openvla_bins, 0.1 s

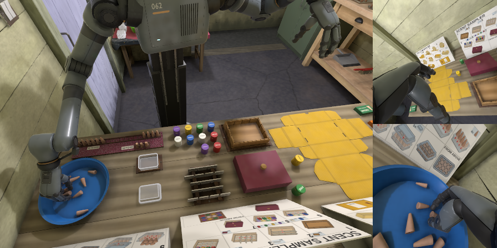R -466 270 695, 1 61 79, 1 79 -61, 8, tips 17 29 123, 25 64 125, 6 44 75, -13 40 67. L 443 -281 636, 1 63 78, -50 -67 55, 96, tips 17 13 122, 29 -106 123, 6 -107 125, -18 -107 121. Base. Camera 1551, -1 -62 -78

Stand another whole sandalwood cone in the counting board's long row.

128 128 128 128 128 128 23 128 128 128 128 128 128 128 128 128 128 128 128 128 128 128 128 128 128 255 128 128 128 128 128 128 128 128 128 128 128 128 128 128 128
